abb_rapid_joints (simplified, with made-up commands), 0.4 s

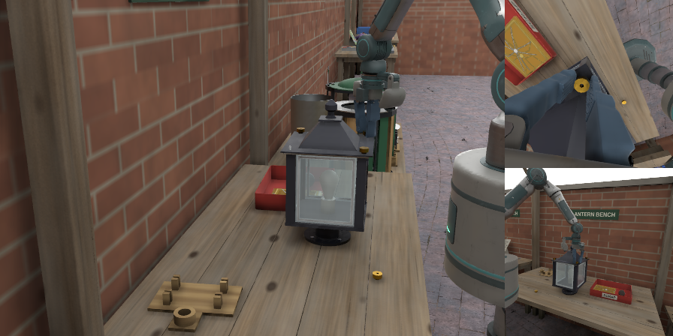R joints 42 34 109 -1 37 -91, 414 -356 303, 0 -1 -100, -75 66 -1, 22. Torso joints 327. Base. Camera 169 1272 684, 34 -90 -29, -94 -35 -1
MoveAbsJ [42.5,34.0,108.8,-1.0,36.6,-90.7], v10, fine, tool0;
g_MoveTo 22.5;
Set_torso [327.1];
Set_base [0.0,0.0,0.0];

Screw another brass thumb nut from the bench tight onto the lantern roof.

MoveAbsJ [41.5,34.3,108.1,-0.2,37.0,-36.0], v30, fine, tool0;
g_MoveTo 19.4;
Set_base [0.0,0.2,0.0];
